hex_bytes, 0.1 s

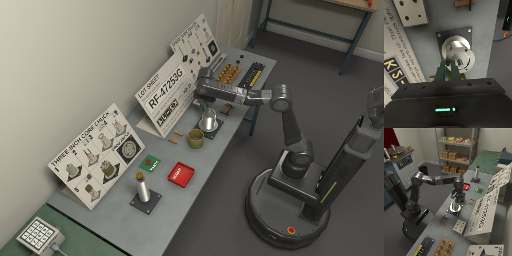R 67 1162 1117, 1 100 0, 85 0 -53, 13. Base. Camera 1293, 0 76 65, 100 0 0

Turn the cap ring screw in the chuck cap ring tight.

8007FE80880280452BE26800800800
